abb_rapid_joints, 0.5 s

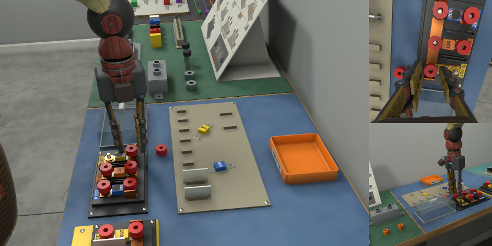R joints -18 9 43 104 -1 24 85, 459 141 62, 0 0 -100, -91 -41 0, 31. Torso joints 305. Camera 696 -511 583, -15 81 -57, 99 15 -4
MoveAbsJ [-18.3,9.4,42.7,103.8,-0.7,23.7,84.9], vmax, fine, tool0;
g_MoveTo 30.5;
Set_torso [305.5];

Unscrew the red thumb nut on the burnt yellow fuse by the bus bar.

MoveAbsJ [-18.0,9.7,42.6,103.5,0.2,24.1,149.0], vmax, fine, tool0;
